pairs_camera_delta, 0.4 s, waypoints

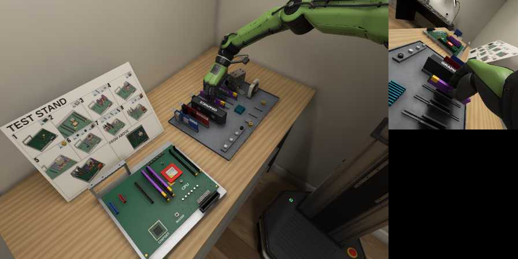R 79 -142 971, -9 70 71, -62 52 -59, 1, tips 15 38 123, 24 54 125, 6 54 125, -10 42 57. Base. Camera 730, 0 -63 -78

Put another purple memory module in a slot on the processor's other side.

position x=+0 y=-6 z=-9 grip=-1 thumb thumb_x=+4 thumb_y=+30 thumb_z=-15 index index_x=-4 index_y=-16 index_z=-7 middle middle_x=+0 middle_y=-15 middle_z=-8 ring ring_x=+0 ring_y=+1 ring_z=-1 | base forward=+0 left=+0 turn_left=+0.0
